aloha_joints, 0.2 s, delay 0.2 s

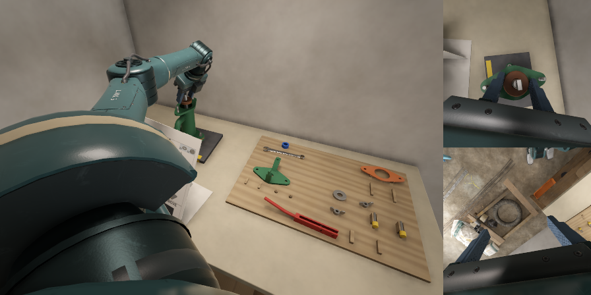R joints -4 119 19 109 122 -93 26, 357 -382 428, 0 0 -100, 0 100 0, 110. L joints 78 69 -81 41 -120 78 78, 410 774 228, -10 49 -87, 98 20 0, 47. Torso joints 481. Base. Head 54 40. Camera 79 69 618, 45 62 -64, 81 -58 0
[1.365, 1.205, -1.413, 0.711, -2.102, 1.354, 1.353, 0.43, -0.073, 2.075, 0.338, 1.900, 2.127, -1.624, 0.450, 1.00, 0.481, 0.000, 0.000, 0.000, 0.949, 0.700]

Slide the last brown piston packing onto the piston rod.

[1.338, 1.198, -1.414, 0.698, -2.090, 1.329, 1.360, 0.38, -0.073, 2.075, 0.338, 1.900, 2.127, -1.624, 0.450, 1.00, 0.481, 0.000, 0.000, 0.000, 0.947, 0.700]
